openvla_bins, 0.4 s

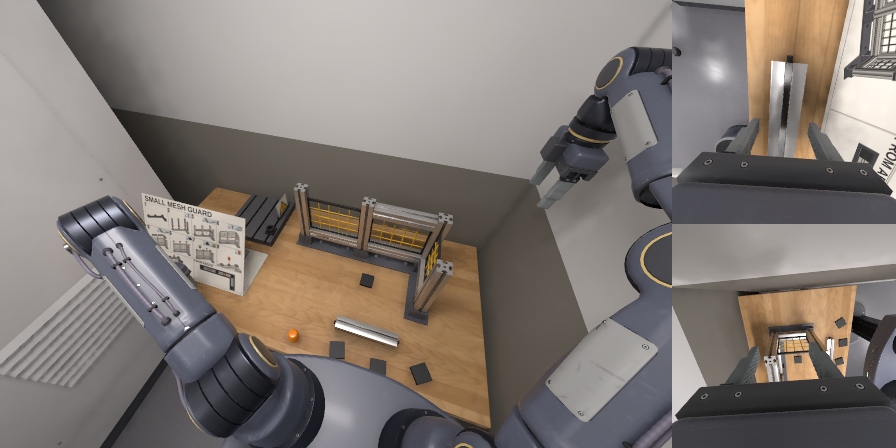R 448 -73 526, 0 66 75, -30 72 -63, 70. L -531 246 849, 1 66 75, 31 -71 63, 70. Base. Camera 838, 0 -66 -75

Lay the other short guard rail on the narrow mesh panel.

128 128 128 128 128 128 162 128 137 139 128 128 128 162 128 128 128
